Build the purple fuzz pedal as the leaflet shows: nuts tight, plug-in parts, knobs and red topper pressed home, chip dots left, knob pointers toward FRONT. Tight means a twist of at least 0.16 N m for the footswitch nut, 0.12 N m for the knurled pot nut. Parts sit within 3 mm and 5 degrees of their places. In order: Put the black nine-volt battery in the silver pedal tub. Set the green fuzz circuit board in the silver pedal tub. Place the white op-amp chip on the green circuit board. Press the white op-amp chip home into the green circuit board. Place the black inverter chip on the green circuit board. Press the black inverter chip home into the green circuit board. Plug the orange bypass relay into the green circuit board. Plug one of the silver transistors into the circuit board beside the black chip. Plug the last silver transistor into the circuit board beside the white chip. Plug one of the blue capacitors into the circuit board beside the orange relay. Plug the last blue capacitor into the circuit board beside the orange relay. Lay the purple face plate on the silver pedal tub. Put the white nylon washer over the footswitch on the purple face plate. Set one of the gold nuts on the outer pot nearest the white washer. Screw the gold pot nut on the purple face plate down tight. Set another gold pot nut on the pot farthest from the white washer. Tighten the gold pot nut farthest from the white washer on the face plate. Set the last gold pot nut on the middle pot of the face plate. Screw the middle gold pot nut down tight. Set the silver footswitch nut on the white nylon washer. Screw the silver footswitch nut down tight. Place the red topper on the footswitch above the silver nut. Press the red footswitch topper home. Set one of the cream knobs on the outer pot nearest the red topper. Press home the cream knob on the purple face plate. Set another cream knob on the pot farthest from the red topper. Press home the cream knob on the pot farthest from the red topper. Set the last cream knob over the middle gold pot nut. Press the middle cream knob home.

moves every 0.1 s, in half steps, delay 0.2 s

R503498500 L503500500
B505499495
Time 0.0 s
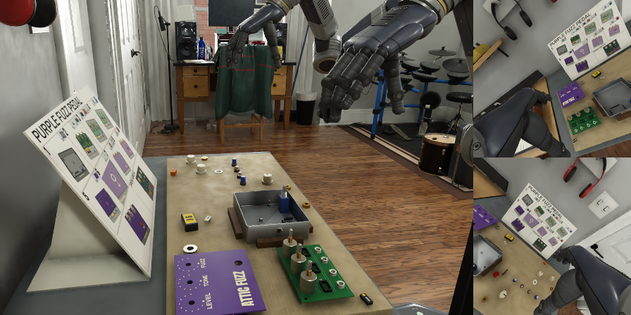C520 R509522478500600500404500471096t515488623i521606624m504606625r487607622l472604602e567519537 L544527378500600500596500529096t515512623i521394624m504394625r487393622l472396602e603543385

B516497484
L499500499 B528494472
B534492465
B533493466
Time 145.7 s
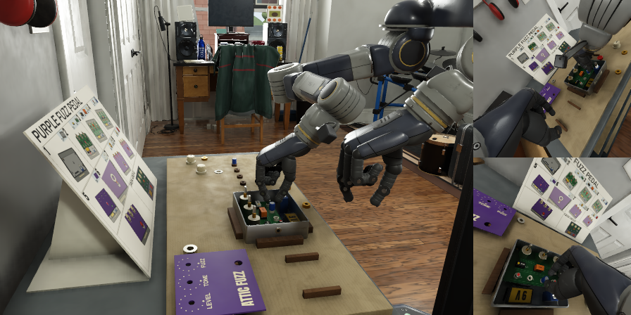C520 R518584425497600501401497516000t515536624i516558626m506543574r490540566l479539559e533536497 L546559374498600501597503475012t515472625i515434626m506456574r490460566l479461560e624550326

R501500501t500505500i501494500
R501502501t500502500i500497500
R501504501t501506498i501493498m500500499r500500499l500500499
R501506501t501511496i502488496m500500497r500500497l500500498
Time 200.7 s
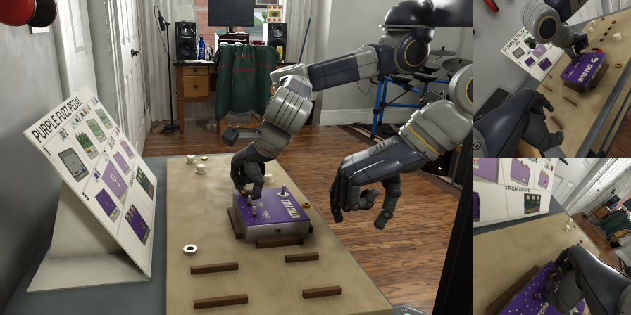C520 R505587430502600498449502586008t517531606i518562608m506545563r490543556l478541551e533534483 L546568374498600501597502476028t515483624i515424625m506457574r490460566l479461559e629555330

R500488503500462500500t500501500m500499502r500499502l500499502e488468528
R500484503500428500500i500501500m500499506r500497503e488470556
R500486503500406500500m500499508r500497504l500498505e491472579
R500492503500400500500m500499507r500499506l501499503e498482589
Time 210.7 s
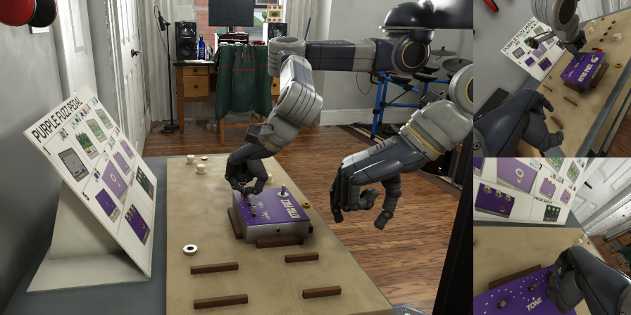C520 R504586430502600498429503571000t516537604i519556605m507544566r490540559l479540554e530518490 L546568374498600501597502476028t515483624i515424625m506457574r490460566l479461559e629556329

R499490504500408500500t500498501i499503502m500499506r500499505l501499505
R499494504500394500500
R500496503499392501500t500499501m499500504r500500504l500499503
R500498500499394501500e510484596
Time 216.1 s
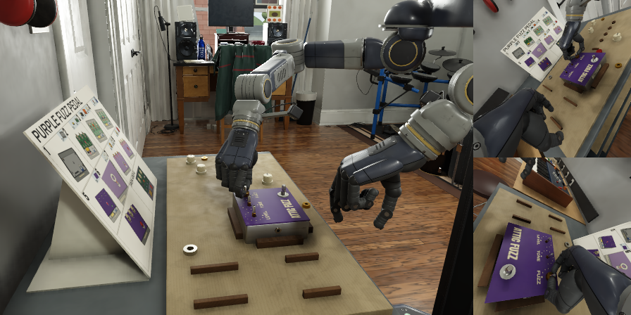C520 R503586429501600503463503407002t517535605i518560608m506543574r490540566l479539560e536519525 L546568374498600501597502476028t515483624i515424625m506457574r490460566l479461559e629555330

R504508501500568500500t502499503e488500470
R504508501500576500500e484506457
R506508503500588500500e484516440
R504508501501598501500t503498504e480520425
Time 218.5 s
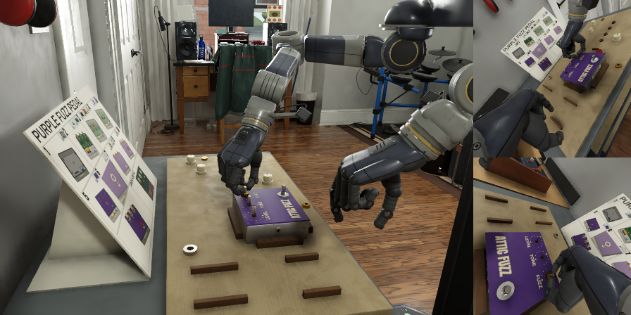C520 R503585430502600503444503417002t518535607i518559608m506543574r490540566l479539560e535516525 L546568374498600501597502476028t515483624i515424625m506457574r490460566l479461559e629555330

R503506500500488500500
R501508501500536500500e496460499
R503510503501558501500e492440491
R504512504501564501500e492450480
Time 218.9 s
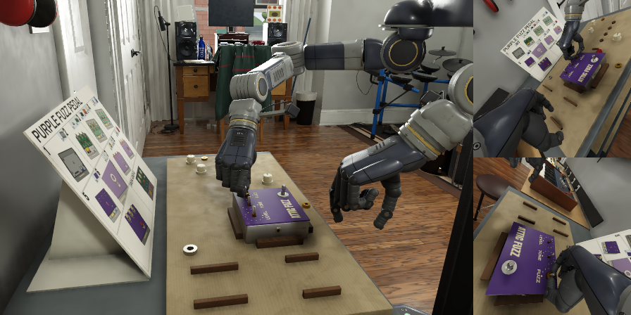C520 R503585429501600503474503404001t517535607i519559607m506543574r490540566l479539560e536522525 L546568374498600501597502476028t515483624i515424625m506457574r490460566l479461559e629555330

R504512504500564500500i499501502
R504510504500564500500i499502503
R503510503501572499500
R503510503503586500500e481514446
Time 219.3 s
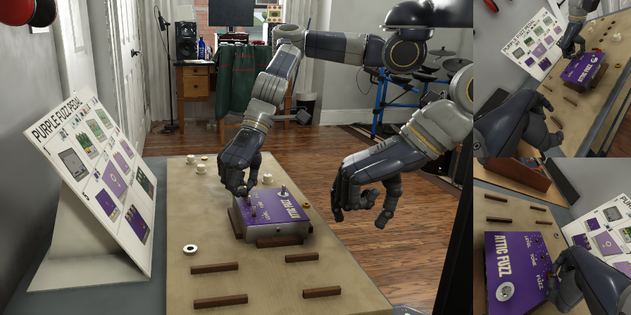C520 R503586429502600502434502425000t517535605i519558606m506543574r490540566l479539560e535511522 L546568374498600501597502476028t515483624i515424625m506457574r490460566l479461559e629556329

R504510504501596501500t502499502i499503504e480512428
R504510504501602501500e481518415
R503510503501606501500i498504504e486526405
R503510503501610501500e491528399
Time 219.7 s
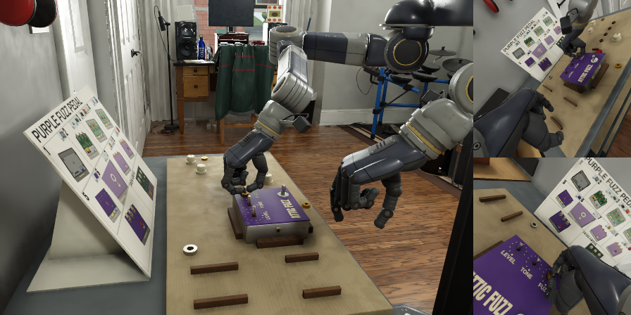C520 R504586430503600500403503477000t517535606i519558606m506543574r490540566l479539560e531513512 L546568374498600501597502476028t515483624i515424625m506457574r490460566l479461559e629555330

R503510503500610500500i498505504e500532402 Le501498499
R503508503501608499500e505532408
R503504503503588500500t502499502i498506505
R500498503501510501500
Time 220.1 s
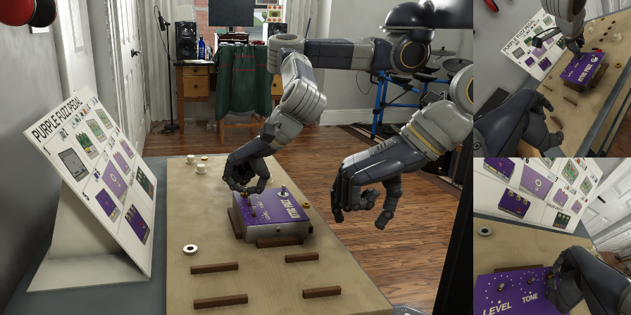C520 R504586430502600498416503554000t517535606i519557607m506543574r490540566l479539560e530518492 L546568374498600501597502476028t515483624i515424625m506457574r490460566l479461559e629556329

R499494504500432500500i498506504e494478551
R497496506499400501500i498506503
R499498504499394501500t499501499i499502500
R500496500500392500500i501497497
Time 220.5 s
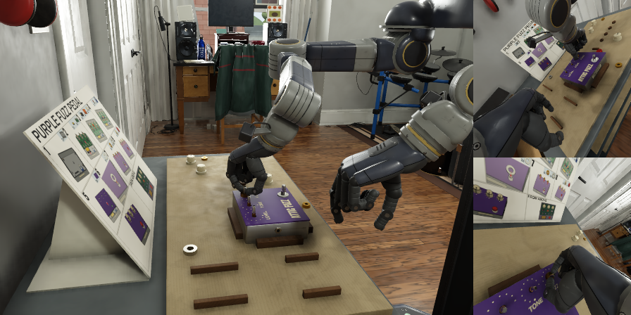C520 R504585429503600499423503563003t519534608i518561610m506543574r490540566l479539560e530518490 L546568374498600501597502476028t515483624i515424625m506457574r490460566l479461559e629555329

R500496500500392500500t499501499i501496497e514488598
R500498500499394501500e517488592
R501498501499398501500i500498499
R501498501499412501500e519488557
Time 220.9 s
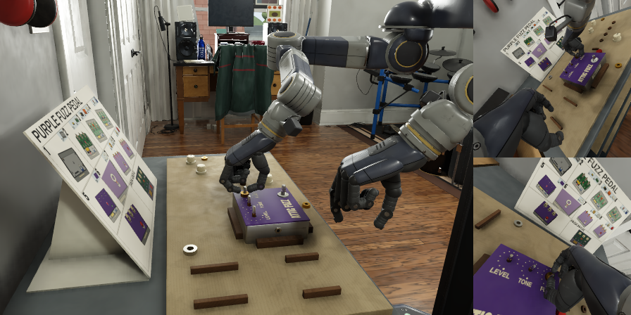C520 R504585430504600501401504487002t518535607i518561609m506543574r490540566l479539560e531515510 L546568374498600501597502476028t515483624i515424625m506457574r490460566l479461559e629555329

R499498501497424500500
R497498500499430499500
R499500499499432501500
R501502499499434501500
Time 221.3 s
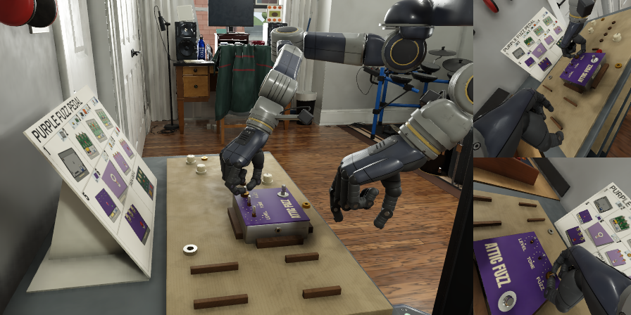C520 R504585430502600503431503428001t518535607i518560608m506543574r490540566l479539560e535513523 L546568374498600501597502476028t515483624i515424625m506457574r490460566l479461559e630555330

R501502499499434501500
R501502501500450500500
R504502501500478500500
hold
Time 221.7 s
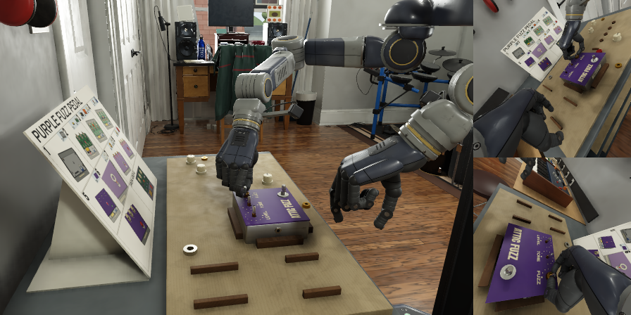C520 R503585429501600503474503403001t518535607i518560608m506543574r490540566l479539560e536520525 L546568374498600501597502476028t515483624i515424625m506457574r490460566l479461559e630555330

hold
R501500501500504500500
R500504503500528500500e500494503
R501508504501554501500e501488507
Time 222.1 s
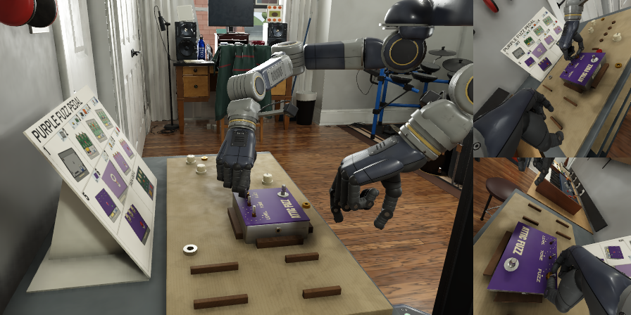C520 R503585429500600503483503401001t518535607i518560608m506543574r490540566l479539560e536522524 L546568374498600501597502476028t515483624i515424625m506457574r490460566l479461559e630555330

R501510504501566501500e499478501
R501512504500568500500e493474487
R501510504500568500500t501499501i500500502
R501510504501570499500
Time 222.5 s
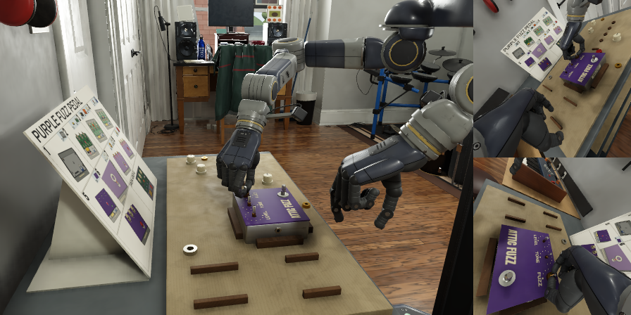C520 R503586429501600503452503412000t517536606i518559606m506543574r490540566l479539560e536519525 L546568374498600501597502475028t515483624i515424625m506457574r490460566l479461559e630555330

R501510504501580499500i499501503
R503510506501594501500t501498502e481518438
R503510506501604501500i499502504e478514418
R503510506500608500500t502498502i499503504e483520408
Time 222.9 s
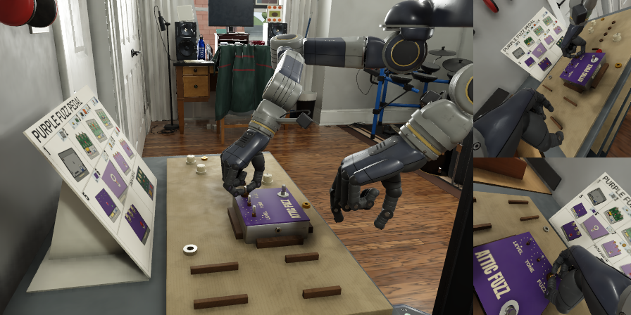C520 R503586429503600501414503450000t517535605i519558606m506543574r490540566l479539560e533518520 L546568374498600501597502476028t515483624i515424625m506457574r490460566l479461559e629555329

R504510504501608499500e488524399
R506510503501608499500t502499502i499504504e496528398
R506508503503610500500i499505504e504534404
R506506503501608499500i498505504e508520408
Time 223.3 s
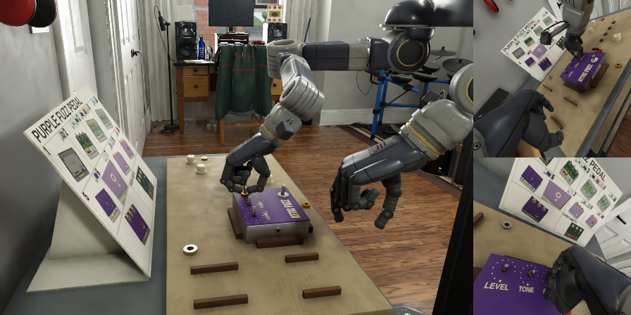C520 R504586430502600498403503526000t517534606i519557607m506543574r490540566l479539560e530521501 L546568374498600501597502476028t515483624i515424625m506457574r490460566l479461559e629555329

R504502501501552499500i498506504e502480451
R501494501501466499500e494460520
R499494504500410500500i498506503
R500498506500394500500t499500500
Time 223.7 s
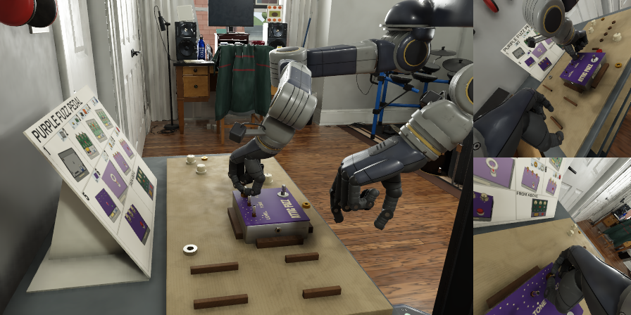C520 R504585429501600498439502579001t518535607i518558608m506543574r490540566l479539560e531523485 L546568374498600501597502476028t515483624i515424625m506457574r490460566l479461559e629555329

R501498504500392500500t499501499i501498498
R500496500500392500500i501496497e510484596
R500498500500394500500e516480591
R500498500499398499500i500498499
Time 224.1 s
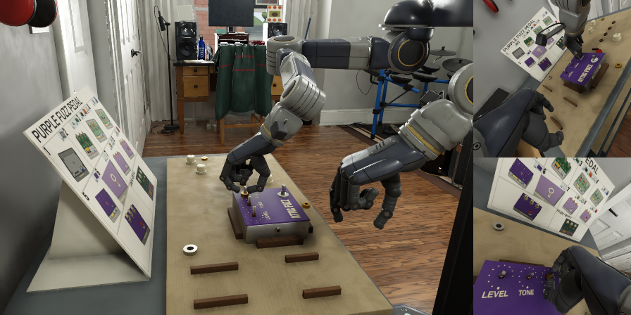C520 R504585430503600500402503517004t518534607i517563610m506543574r490540566l479539560e530518503 L546568374498600501597502476028t515483624i515424625m506457574r490460566l479461559e629555330

R500498500499406499500e519490568
R500498500497418500500
R499498501497428500500
R497498500499432501500
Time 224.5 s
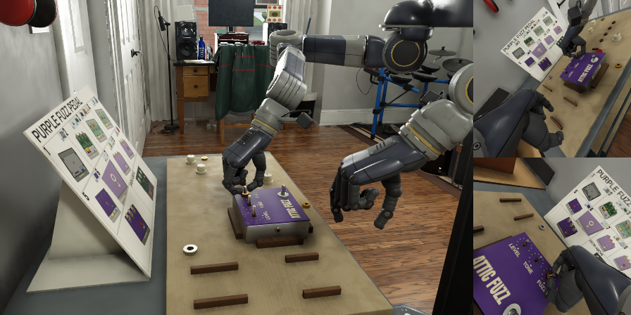C520 R504585430503600503417504444002t518535607i518560608m506543574r490540566l479539560e534514520 L546568374498600501597502476028t515483624i515424625m506457574r490460566l479461559e629555330

R499498499499434501500
R501502499500434500500
R501506501500446500500
R501506501500492500500e497500494
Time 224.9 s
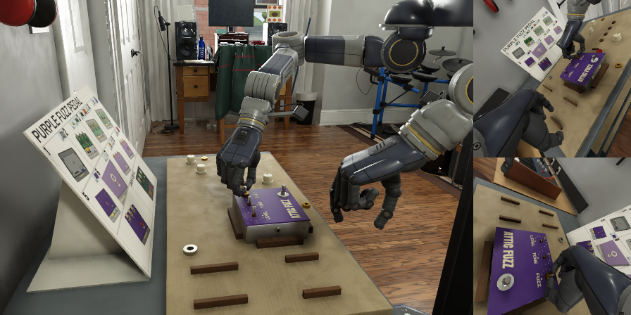C520 R503585429501600503457503410002t518535607i518560608m506543574r490540566l479539560e536517525 L546568374498600501597502476028t515483624i515424625m506457574r490460566l479461559e630555330

R503508503500538500500e494452494
R504510504501558501500e493438487
R503512506501562501500e493450482
R503510506501564499500
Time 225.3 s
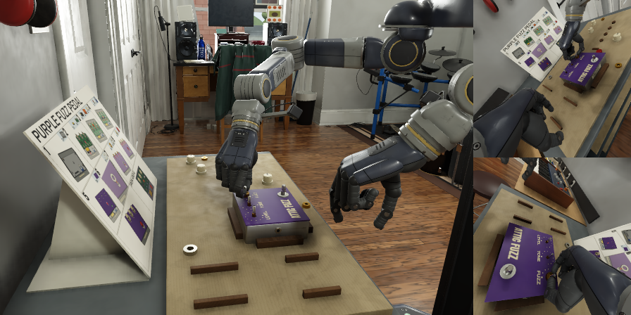C520 R503586429501600502465503407001t517535606i518559607m506543574r490540566l479539560e535516525 L546568374498600501597502476028t515483624i515424625m506457574r490460566l479461559e629555329

R503510506501564499500
R503510506501568501500t501499501
R503510506501582501500i499501503e484514452
R503510506501596501500e480514428
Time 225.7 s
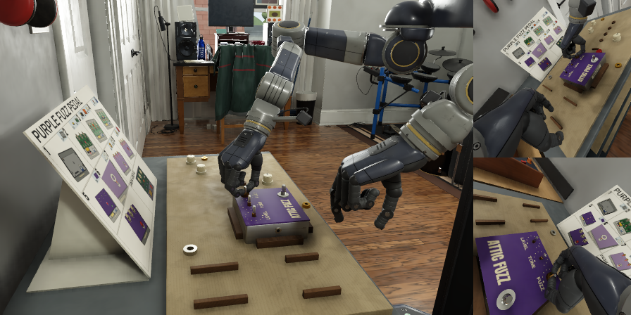C520 R503586429503600502426503433000t517535605i519558606m506543574r490540566l479539560e534509520 L546568374498600501597502476028t515483624i515424625m506457574r490460566l479461559e629555329

R504508504501604501500t501498502i499502504e481518418
R504510504501606501500e484526406
R506510503501608501500i499503504e491530402
R506508503501610501500t502499502i499504504e498532404
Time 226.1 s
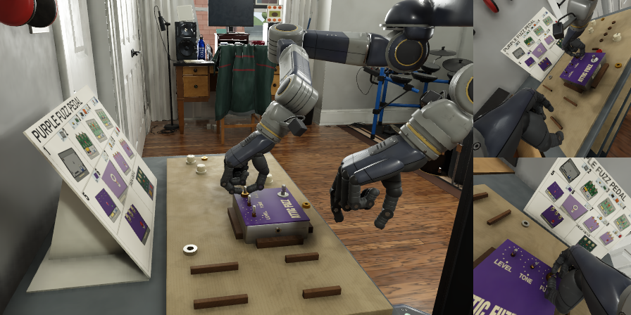C520 R503586430503600500400503494000t517535606i519558606m506543574r490540566l479539560e530512507 L546568374498600501597502476028t515483624i515424625m506457574r490460566l479461559e629555329

R504508501501608499500e505534411
R504504501501594499500t502499502i498505504e508526425
R504498501501518501500
R501494501501438501500i498506504
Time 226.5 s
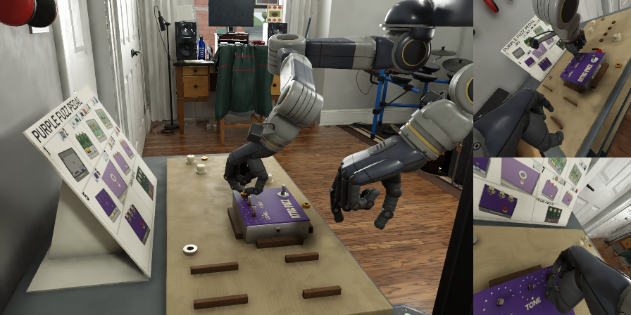C520 R504586430502600498427503568000t517535606i519557607m506543574r490540566l479539560e530518488 L546568374498600501597502476028t515483624i515424625m506457574r490460566l479461559e630555330

R499494504500400500500
R499496504499392501500t499501499i499501500
R500496503499392501500i501497498e506480595
R500498500499394501500i501497497
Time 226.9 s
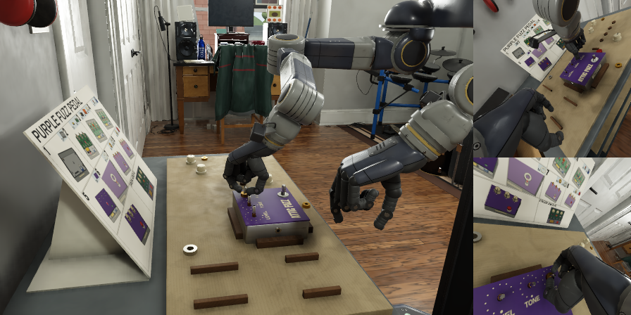C520 R504585430503600499412503548004t519534608i517563611m506543574r490540566l479539560e530516494 L546568374498600501597502476028t515483624i515424625m506457574r490460566l479461559e629555329

R500498500499394501500i501497498e519482591
R500498500499398501500
R499498501499410501500
R499496501499424501500e514492537
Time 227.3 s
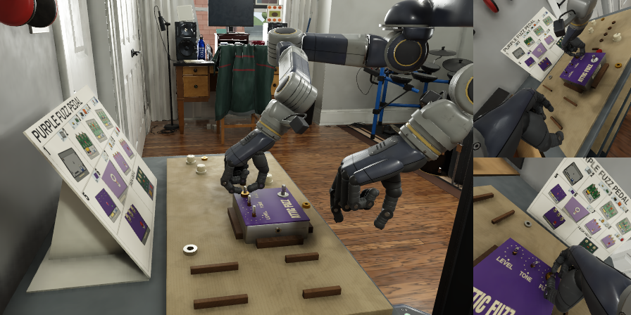C520 R504585430503600501405504470002t518535607i518560608m506543574r490540566l479539560e532513514 L546568374498600501597502476028t515483624i515424625m506457574r490460566l479461559e630555330

R500496500500432500500
R499500499500434500500
R500504500499434501500
R501504501497434500500
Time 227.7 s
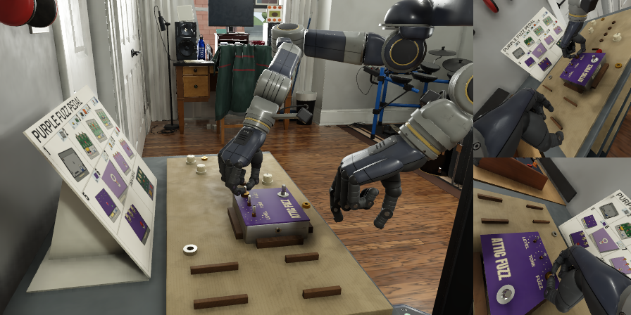C520 R504585430502600503439504421001t518535607i519559608m506543574r490540566l479539560e535511523 L546568374498600501597502476028t515483624i515424625m506457574r490460566l479461559e630555330

R503504500500458500500e499520496
R501506501500504500500e493466490
R503508503501540501500e495438486
R503510503501554501500i499501501e496428479
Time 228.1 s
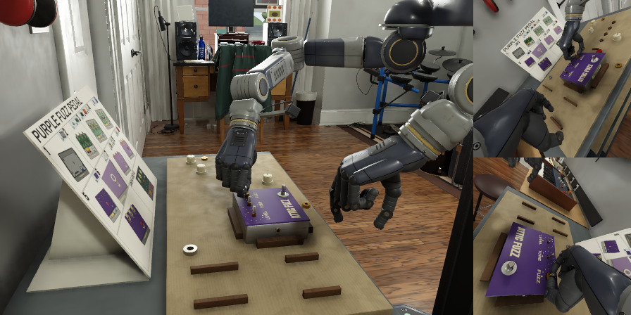C520 R503585429501600502477503403001t518535607i519559608m506543574r490540566l479539560e535518524 L546568374498600501597502476028t515483624i515424625m506457574r490460566l479461559e630555330

R504510504500556500500e495432463
R504510504500556500500
R504510504501556499500t501499501
R504510504501558499500i499503503
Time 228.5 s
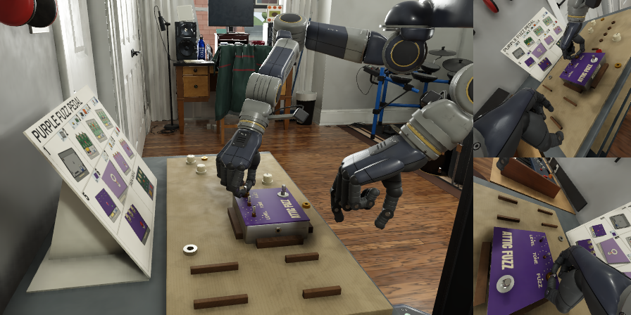C520 R503586429501600502445503417000t517536605i519558606m506543574r490540566l479539560e535503520 L546568374498600501597502476028t515483624i515424625m506457574r490460566l479461559e629555329

R503508506501572501500t502498502e488506462
R504508504501590501500e484510440
R503508503501602501500i499504504e481520421
R503508503501608501500i498505504e484524409
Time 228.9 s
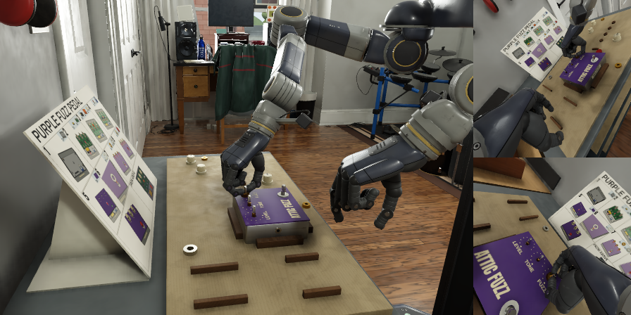C520 R503586430503600501413503450000t517536605i519558606m506543574r490540566l479539560e533501514 L546568374498600501597502476028t515483624i515424625m506457574r490460566l479461559e629555329

R503508503501608501500t502497503e490528404
R506510503501608501500i498505505e495534409
R506508503501610501500i498506505e501538412
R504506501501610499500e507540418
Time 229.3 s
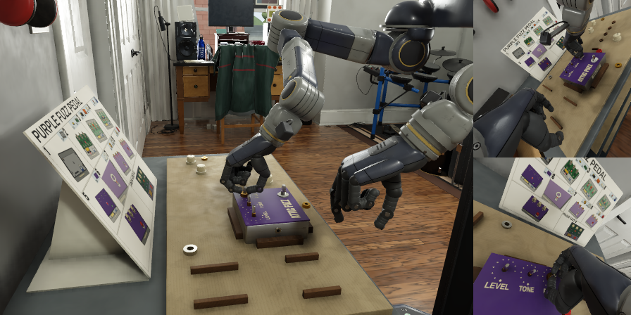C520 R504586430503600499403503526000t517536605i519557606m506543574r490540566l479539560e530504496 L546568374498600501597502476028t515483624i515424625m506457574r490460566l479461559e629556329

R506506503501580499500i498506504
R506506503503536500500i498506504
hold
Rt500497502
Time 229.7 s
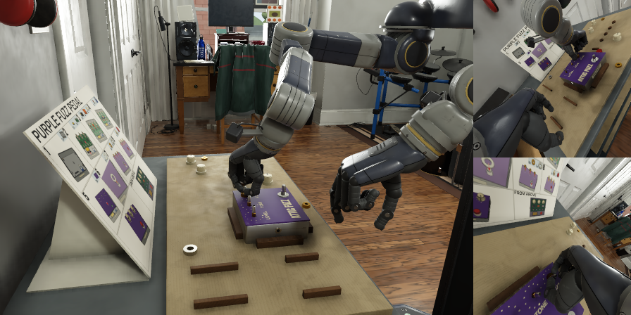C520 R504586429502600498446503584001t518535607i518559608m506543574r490540566l479539560e531511481 L546568374498600501597502476028t515483624i515424625m506457574r490460566l479461559e629556329

Ri498506504
R503504503499472501500t499491503i497512503
R501498504499430501500t499490503i497513503
R499494504500404500500t499492500i498508500e494468568
